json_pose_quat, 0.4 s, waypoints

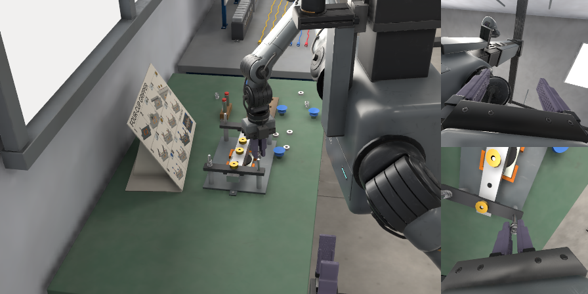R 201 -493 149, 0 0 -100, -96 -26 0, 15. L 176 294 479, -10 -30 95, 20 93 32, 94. Base. Camera 378 992 1191, -3 -83 -56, -100 7 -4
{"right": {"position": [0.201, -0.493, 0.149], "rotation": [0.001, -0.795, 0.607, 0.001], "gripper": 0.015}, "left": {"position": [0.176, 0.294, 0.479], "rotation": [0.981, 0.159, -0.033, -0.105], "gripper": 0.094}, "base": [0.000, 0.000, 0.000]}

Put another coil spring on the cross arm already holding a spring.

{"right": {"position": [0.201, -0.494, 0.114], "rotation": [0.000, -0.795, 0.607, 0.000], "gripper": 0.000}, "left": {"position": [0.176, 0.293, 0.479]}}
